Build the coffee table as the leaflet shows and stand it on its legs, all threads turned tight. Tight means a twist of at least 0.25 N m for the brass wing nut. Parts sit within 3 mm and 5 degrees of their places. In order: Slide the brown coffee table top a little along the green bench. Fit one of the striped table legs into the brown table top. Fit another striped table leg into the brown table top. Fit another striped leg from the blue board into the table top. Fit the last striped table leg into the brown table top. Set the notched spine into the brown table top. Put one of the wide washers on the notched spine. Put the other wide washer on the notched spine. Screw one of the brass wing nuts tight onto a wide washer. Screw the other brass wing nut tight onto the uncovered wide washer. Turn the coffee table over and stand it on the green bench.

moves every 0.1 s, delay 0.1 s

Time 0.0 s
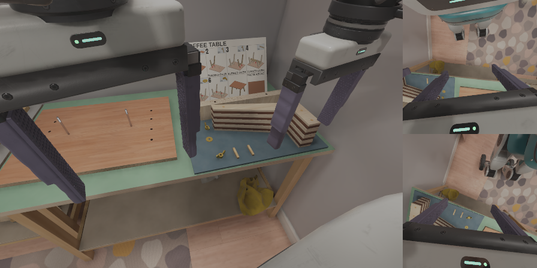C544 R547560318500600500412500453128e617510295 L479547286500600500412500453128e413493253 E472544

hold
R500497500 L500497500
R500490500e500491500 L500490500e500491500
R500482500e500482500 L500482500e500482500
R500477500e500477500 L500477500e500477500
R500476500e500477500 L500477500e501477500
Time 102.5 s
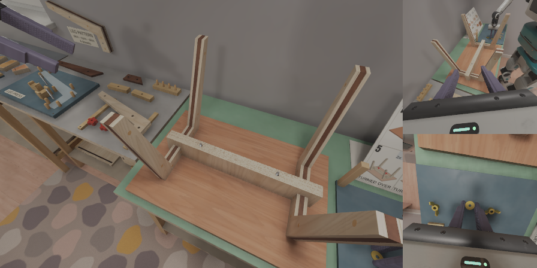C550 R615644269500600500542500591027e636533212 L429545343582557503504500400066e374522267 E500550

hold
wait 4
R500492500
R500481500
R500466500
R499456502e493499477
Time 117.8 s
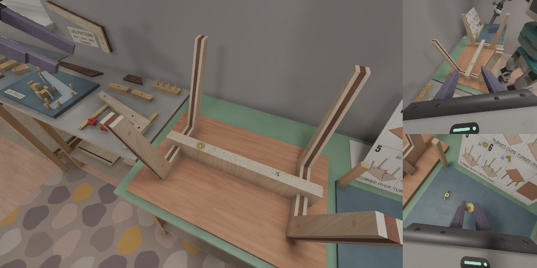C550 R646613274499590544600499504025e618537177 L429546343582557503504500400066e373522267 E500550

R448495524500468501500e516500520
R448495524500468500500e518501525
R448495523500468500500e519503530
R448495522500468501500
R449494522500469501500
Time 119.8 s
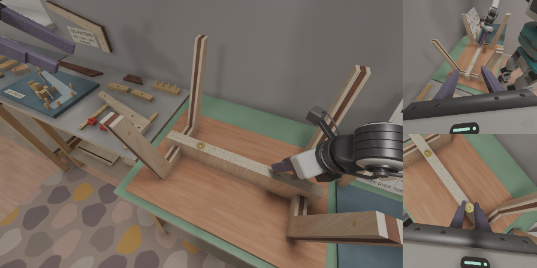C550 R554614320485590541594500535025e630535261 L429545343582557503504500400066e374522267 E500550

hold
hold
hold
R501502499
R501505499
R501506499
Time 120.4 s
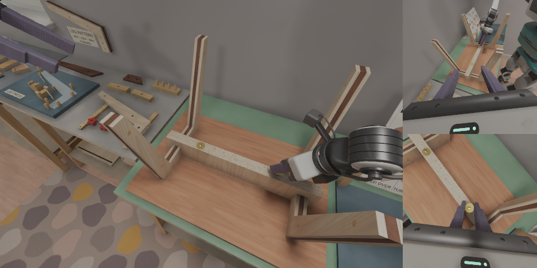C550 R554616320485590541594500535025e630535261 L429545343582557503504500400066e374522267 E500550

R501505499
R500506500
R500507500
R500506500
R500505500
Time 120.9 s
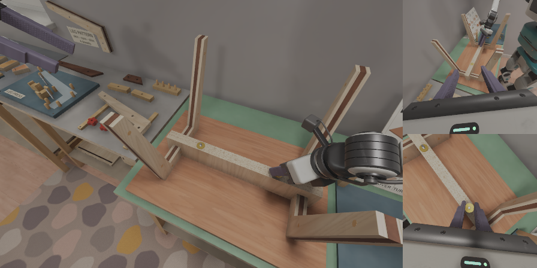C550 R555620320485590541594500535025e630537261 L429545343582557503504500400066e374522267 E500550

hold
hold
hold
R500501500500501500523
hold
R500501500500500500500
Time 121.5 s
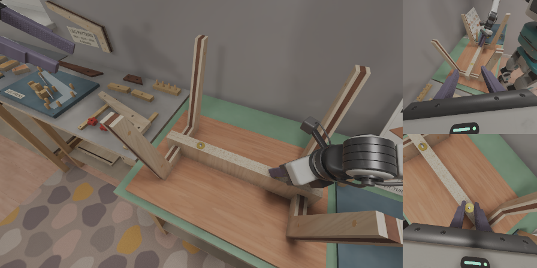C550 R555621320485590541594500534025e629537262 L429545343582557503504500400066e374522267 E500550

hold
hold
hold
hold
hold
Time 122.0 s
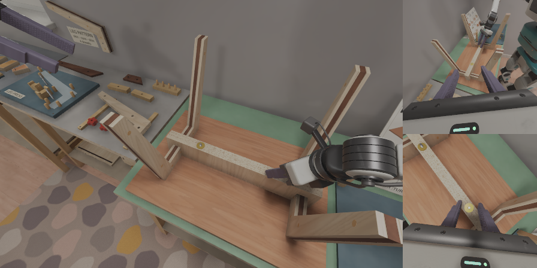C550 R555621320485590541594500534048e629537262 L429545343582557503504500400066e374522267 E500550

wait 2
R501496499
R502488499
R511481495498502500496
R525481486495506499500
R537485480493509498500
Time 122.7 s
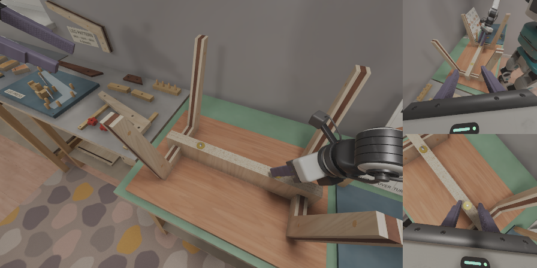C550 R558615318486591540595501532048e631536258 L429545343582557503504500400066e374522267 E500550

R544490476492510498500
R548493474491511498500
R548493474491512498500
R548497474491512498500
R549502474491511499500
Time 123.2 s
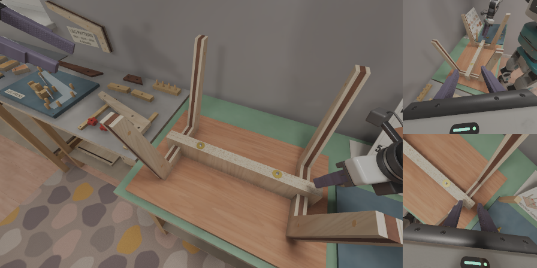C550 R582610305496596527599501512044e637534235 L429545343582557503504500400066e373522267 E500550

R548510475490511499500
R545518476491511499500
R543524477491511500500e497503478
R542527479492511500500e497503484
R539528481492510500500e498503492
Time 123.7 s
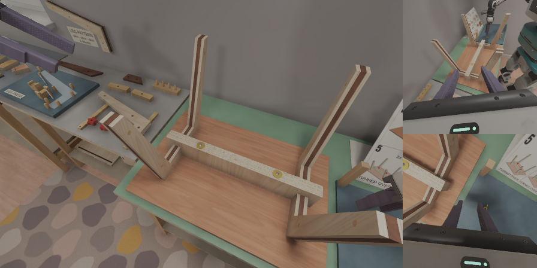C550 R607618291500599511600501491044e637534218 L429545343582557503504500400066e374522267 E500550

R536527482493509500500e499500495
R529521485494507500500
R520514489496505500500
R511508493
R505503497499501499500
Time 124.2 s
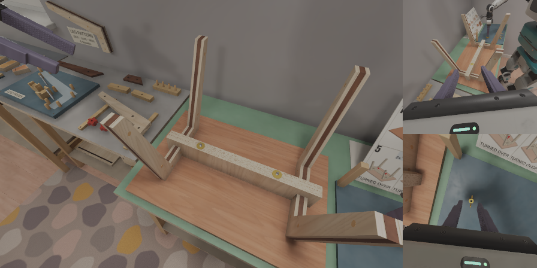C550 R623630284499600500598501478044e636535215 L429546343582557503504500400066e373522267 E500550

hold
hold
hold
R500507500
R500514500
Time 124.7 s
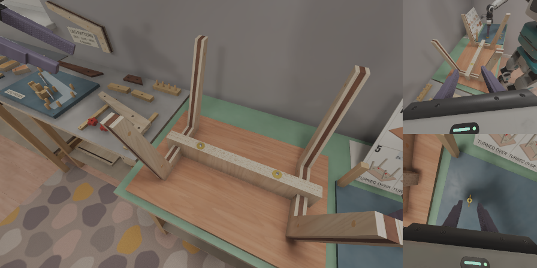C550 R624631283500600500597500478044e636535215 L429546343582557503504500400066e373522267 E500550

R500520500
R500523500
R500520500
R500515500
R500511500
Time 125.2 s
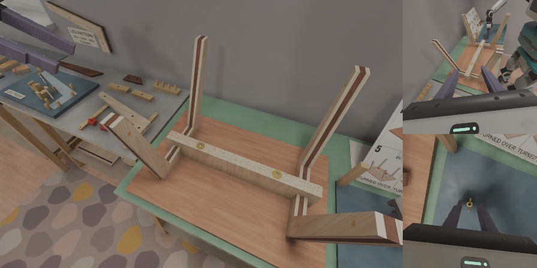C550 R624641283500600500597500478044e637535220 L429546343582557503504500400066e373522267 E500550

R500508500
R500505500
hold
hold
R500499500500500500460
R500499500500500500460
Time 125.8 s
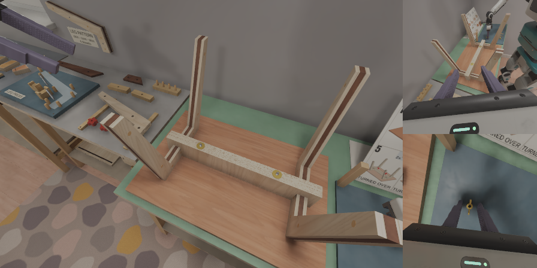C550 R623644283500600500597500478044e637535222 L429546343582557503504500400066e373522267 E500550

R500500500500500500460
R500500500500500500471
hold
hold
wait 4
R500491500
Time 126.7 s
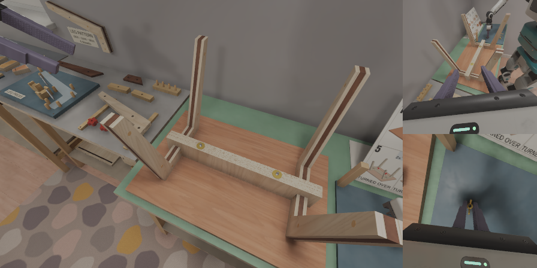C550 R623644283500600500597500478017e637535222 L429546343582557503504500400066e373522267 E500550

R500480500
R500466500
R498457501e497502479
R489455505500497500500e498504487
R478458510500493500500
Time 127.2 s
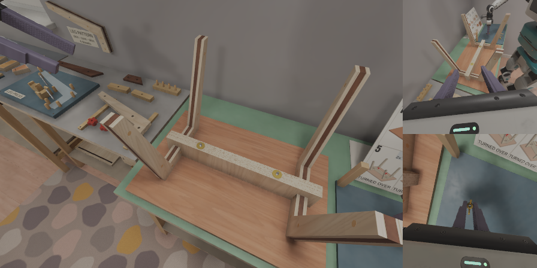C550 R623628284500600500598500478017e636535215 L429546343582557503504500400066e373522267 E500550

R467466515499490500500
R458476520499487501500
R454481522500486501500
R454483522500487500500
R454486522500488500500
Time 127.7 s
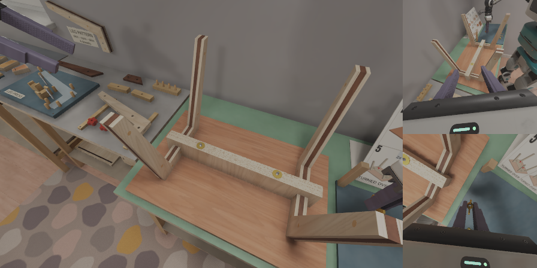C550 R602612293500600500600500500017e637534225 L429545343582557503504500400066e373522267 E500550

R453490523500488501500
R453494525500489501500e490493553
R453497526500491501500e485492554
R453499526500492501500e481493553
R453500526500492500500e478496551
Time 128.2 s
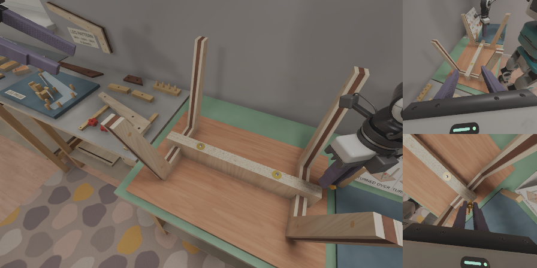C550 R577609306500600499598500519017e633532253 L429546343582557503504500400066e373522267 E500550

R453500526501491500500e474496548
R453501525501491501500
R453501524501492501500
R452501523500492501500
R451501523500491500500
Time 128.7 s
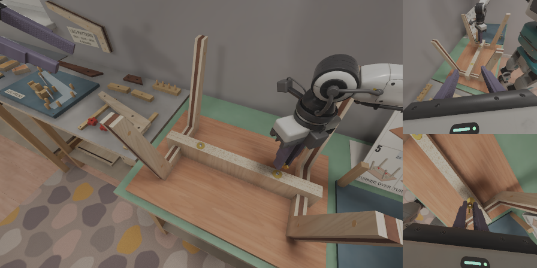C550 R551609320500600500594500535017e617530280 L429545343582557503504500400066e373522267 E500550

R451502522501491500500
R451502522501491501500
R452502523501491501500e456500525
R452502523501491501500
R452502522501492500500
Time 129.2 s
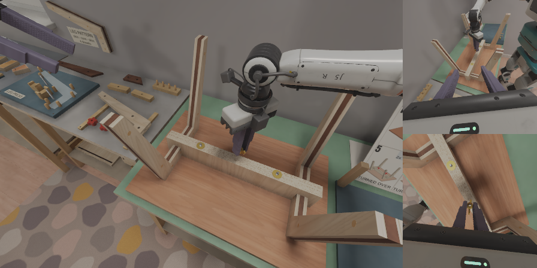C550 R525610332500600499586500550017e593531298 L429546343582557503504500400066e373522267 E500550

R452502522501492500500
R454502521501492501500
R462505518501493501500
R472509514501495500500
R485513509501497500500
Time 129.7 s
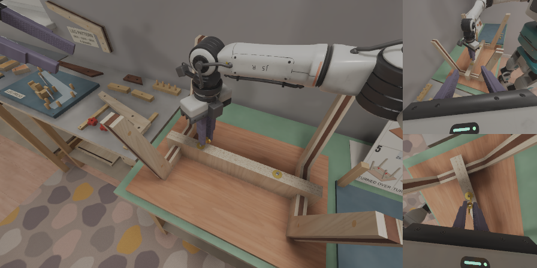C550 R501612342500600499579500562017e567534305 L429546343582557503504500400066e374522267 E500550

R494514504
R499509501
R500503500
hold
hold
R501502501
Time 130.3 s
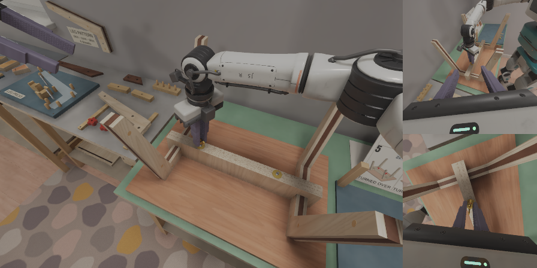C550 R498617344500600500577500563017e561537305 L429546343582557503504500400066e373522267 E500550

R501505501
R501506501
R501505501
R500505500
R500505500500503500500
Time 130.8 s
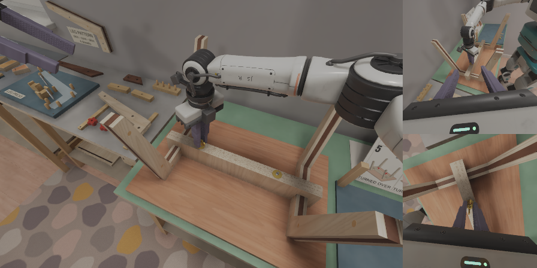C550 R498619344500600500577500563017e561538305 L429546343582557503504500400066e373522267 E500550

R500503501500521500500
R500502500500541500500
R500502500500551500500
R500502500500553500500
R500502500500553500500
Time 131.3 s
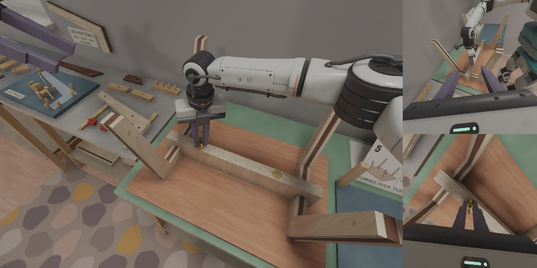C550 R498620344500600500600500509017e561539305 L429546343582557503504500400066e373522267 E500550

R500502500500553500500
R500502500500553500500
R500502500500550500500
R499502500500531500500
R499502500500512500500
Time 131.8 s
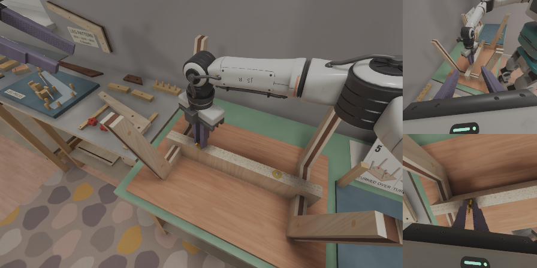C550 R499620344500600500567500426017e561539305 L429546343582557503504500400066e373522267 E500550

hold
hold
R500500500
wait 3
R500500500500500500529
R499501500
hold
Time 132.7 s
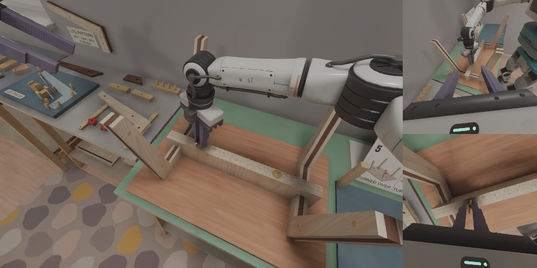C550 R499620344500600500563500423017e561539305 L429546343582557503504500400066e373522267 E500550

R499502500
hold
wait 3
R500499501
R499495502
R497491502500499500500
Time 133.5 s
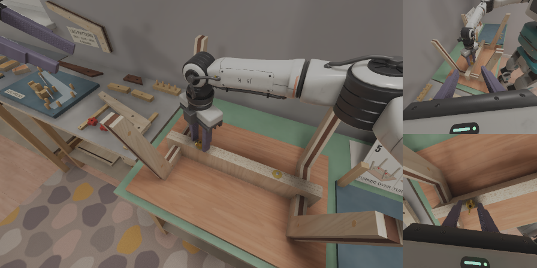C550 R498620344500600500563500423046e561539305 L429546343582557503504500400066e373522267 E500550

R488492498500493500500
R477497492500486500500
R474500495500482500500
R478500504500481500500
R487500513500481500500
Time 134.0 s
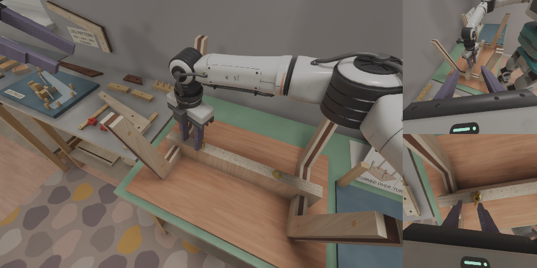C550 R490617343500600500576500435046e554538305 L429546343582557503504500400066e374522267 E500550

R495500520500480501500
R506501522501481501500
R514501520501481500500
R520500510501481500500
R520500497501480500500
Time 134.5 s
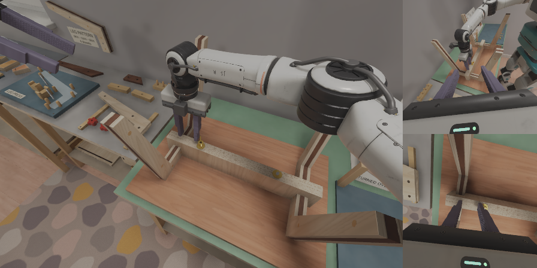C550 R490618352500600499594500466046e546539304 L429546343582557503504500400066e374522267 E500550

R517500485501480500500
R514500474500481499500
R505501468499481499500
R495501467499481500500
R487500474500481500500
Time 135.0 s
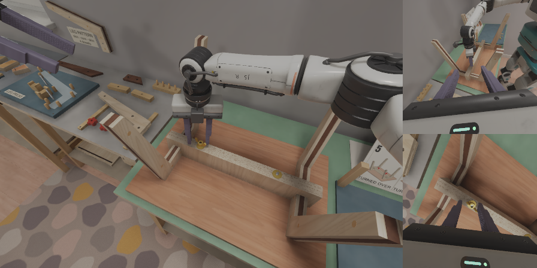C550 R497618343500600500600500502046e560538305 L429546343582557503504500400066e373522267 E500550

R483500485500481500500
R480500498499481500500
R480500509499481501500
R486500518499481501500
R494500523500481500500
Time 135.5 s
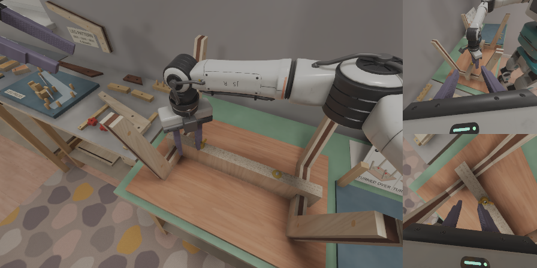C550 R489618338500600500593500538046e555538305 L429546343582557503504500400066e373522267 E500550

R505500521501481500500
R515500513501481501500
R524500503501481501500
R529500494501481500500
R528501484500481499500
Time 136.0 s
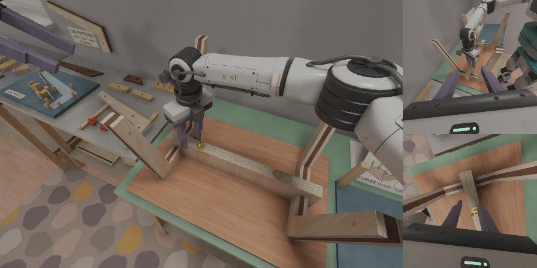C550 R492618345499600500573501568045e555539305 L429546343582557503504500400066e374522267 E500550

R524501476499481499500
R513500474499481499500
R501500477500481500500
R488501484500481500500
R479500491499481500500
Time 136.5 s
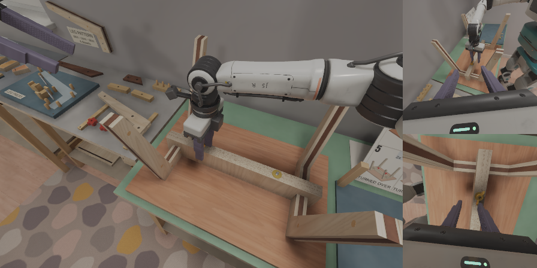C550 R501618334500600501544499590046e569537305 L429546343582557503504500400066e373522267 E500550

R477500500499481500500
R478500509499481500500
R487500517500480500500
R499500520500480500500
R513500519500481501500
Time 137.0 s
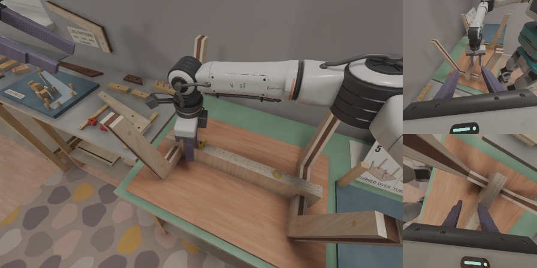C550 R492618336501600500509500600046e559538305 L429546343582557503504500400066e374522267 E500550

R524500517501481501500
R531501511501481500500
R535501503501481500500
R529500494500482500500
R519500486500481500500
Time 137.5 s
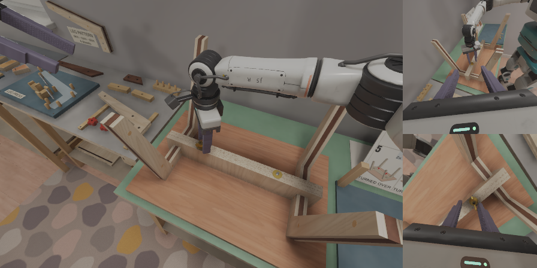C550 R504618342500600500473500596046e568538305 L429546343582557503504500400066e374522267 E500550

R505500481500481499500
R494501479500481499500
R484500483499481500500
R478500490499481500500
R478500501500481500500
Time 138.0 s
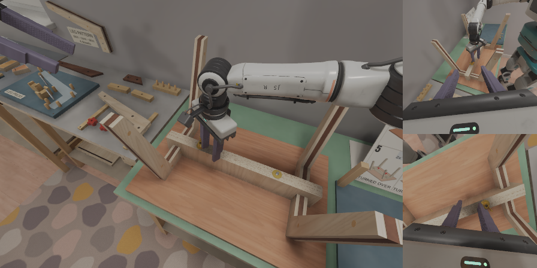C550 R505618334500600500441500581046e573538304 L429546343582557503504500400066e373522267 E500550

R484500512500481500500
R493500522500481500500
R502500529500480501500
R513500530500481501500
R521501527501481500500
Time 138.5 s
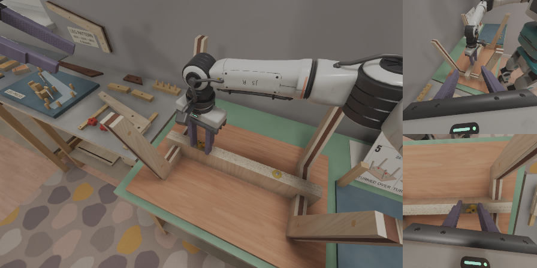C550 R499618341500600499416501554045e564539305 L429546343582557503504500400066e374522267 E500550

R525501517501481500500
R523500504501481500500
R518500492501481500500
R513500482500481499500
R503501478500481499500
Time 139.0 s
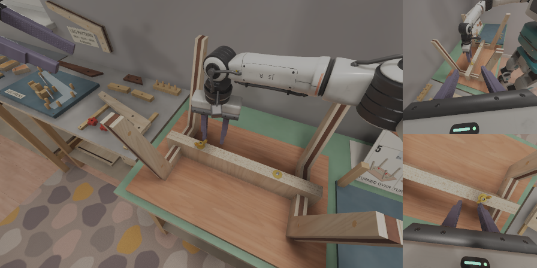C550 R510619347499600500402499521046e571539304 L429546343582557503504500400066e374522267 E500550

R493500478500481500500
R484500485499481500500
R480500496499481500500
R478501508499481500500
R478501518500481500500
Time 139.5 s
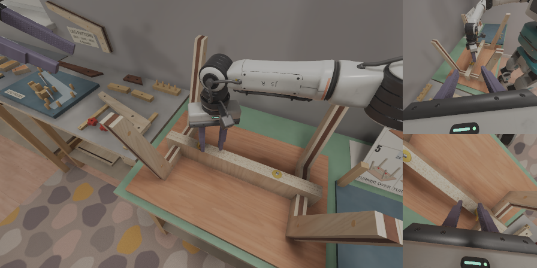C550 R506619339500600500401500485045e571538304 L429546343582557503504500400066e373522267 E500550

R483501516500487500500
R489503508501495501460
R495504501501499501460
R498504500500500500460
R499503500
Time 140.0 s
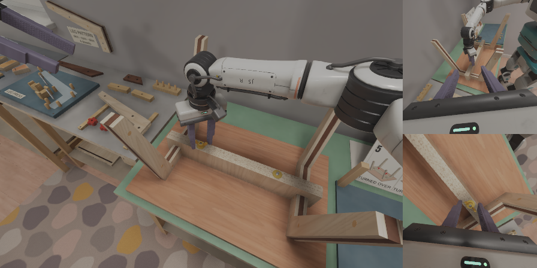C550 R499620344500600500406500466046e562540305 L429546343582557503504500400066e373522267 E500550

hold
R500501500500501500472
hold
hold
hold
